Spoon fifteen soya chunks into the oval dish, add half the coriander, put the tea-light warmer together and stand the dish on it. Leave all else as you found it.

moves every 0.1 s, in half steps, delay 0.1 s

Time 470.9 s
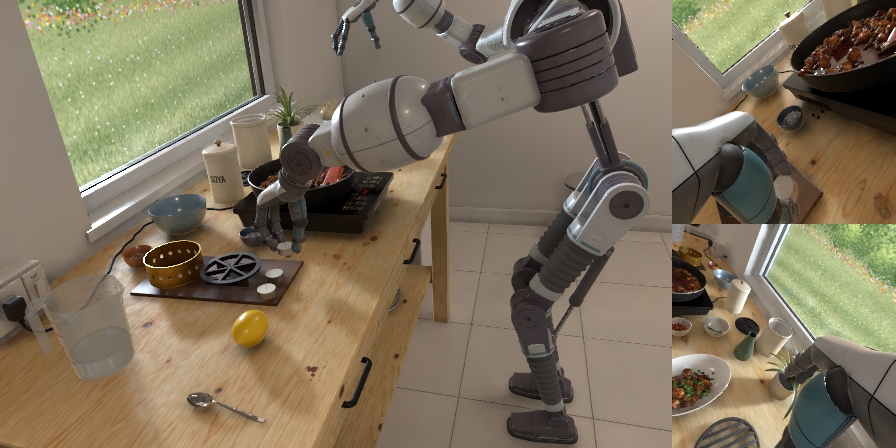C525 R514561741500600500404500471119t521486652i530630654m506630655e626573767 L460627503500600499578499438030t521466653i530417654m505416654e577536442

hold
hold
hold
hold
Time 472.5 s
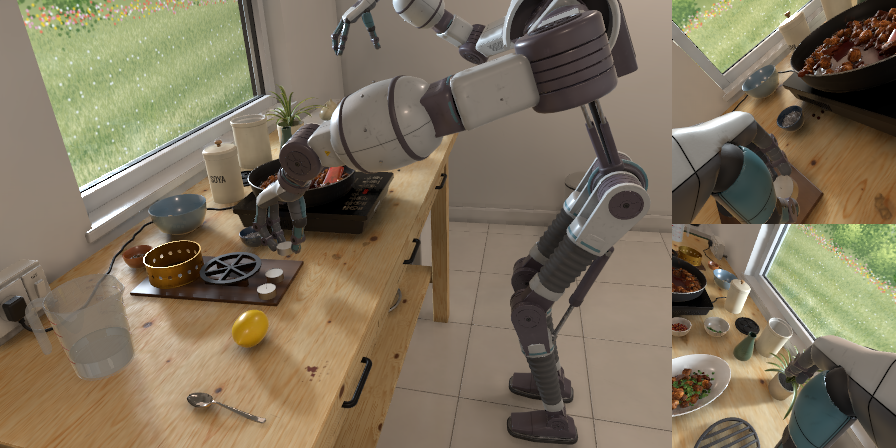C525 R514561741500600500404500471119t521486652i530630654m506630655e626573767 L460627504500600499578499438030t521466653i530417654m505416654e577536442

hold
hold
hold
hold
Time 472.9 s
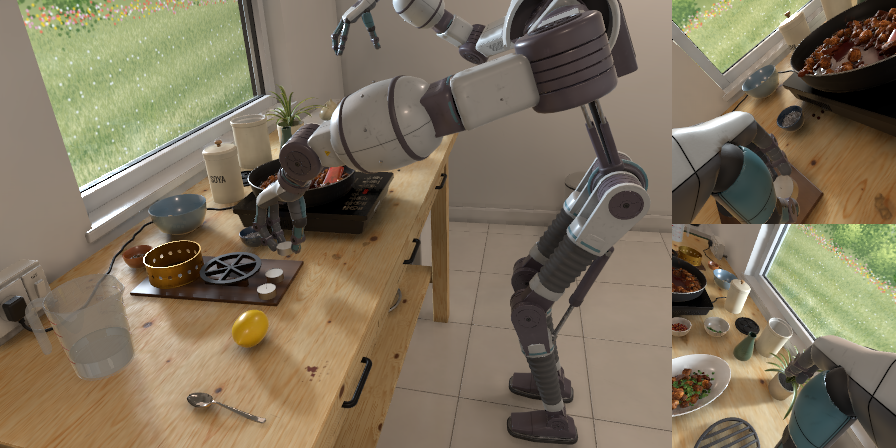C525 R514561741500600500404500471119t521486652i530630654m506630655e626573767 L460627504500600499578499438030t521466653i530417654m505416654e577536442

hold
L505478514
L511456528
L515430544
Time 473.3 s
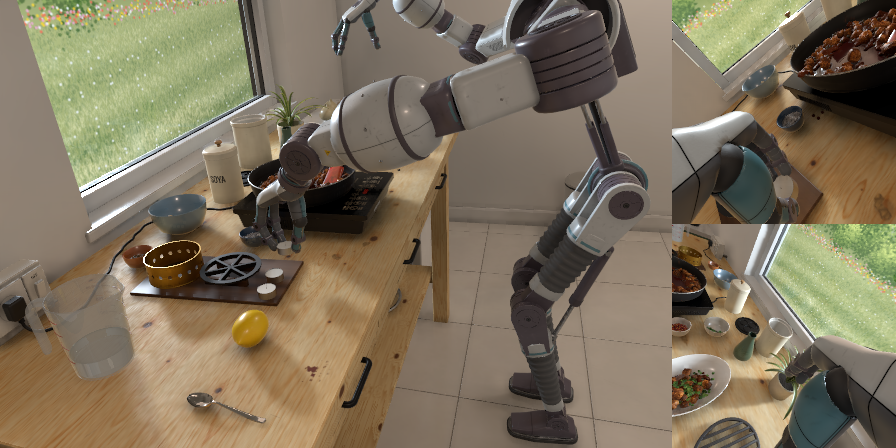C525 R514561741500600500404500471119t521486652i530630654m506630655e626573767 L461624505500600500578499438030t521466653i530417654m505416654e577535441

L520420555
L520410561
L519412565
L513418568
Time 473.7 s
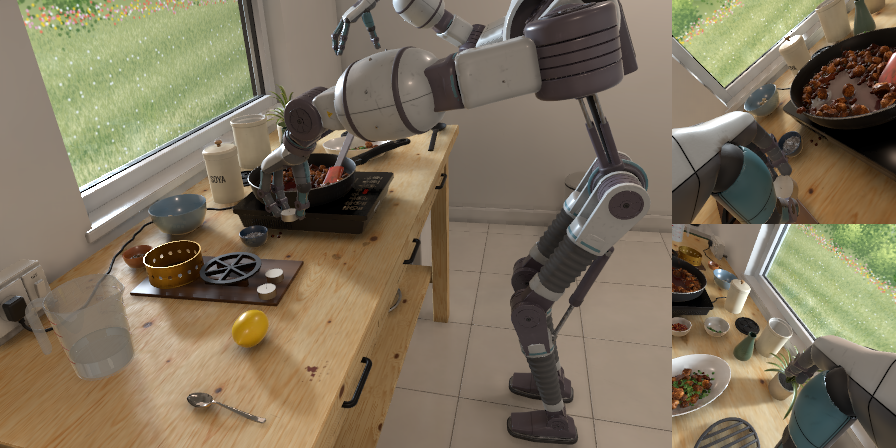C525 R514561741500600500404500471119t521486652i530630654m506630655e626573767 L465607517500600499578499438030t521466653i530417654m505416654e579532441

L510428571
L503436575
L497446581
L490460588
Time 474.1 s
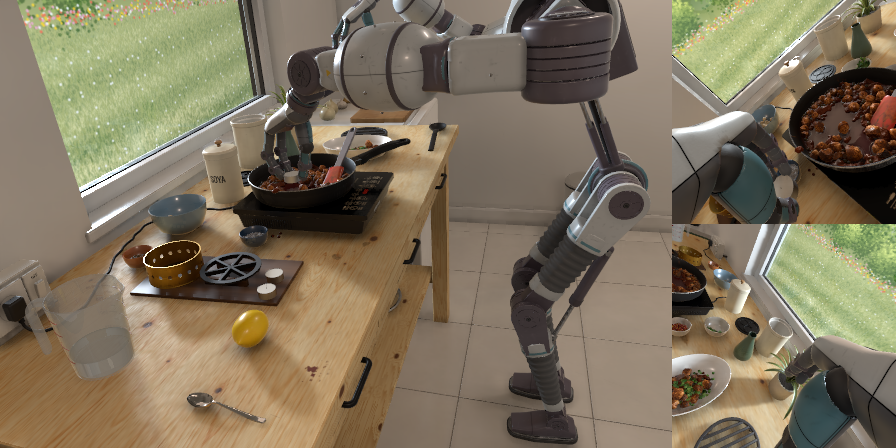C525 R514561741500600500404500471119t521486652i530630654m506630655e626573767 L467592532500600499578499438030t521466653i530417654m505416654e572538443

L483470592500502500500t502489498i499507499m501505499
L475480597e416562545
L469488603e410564557
L467494607e407566568
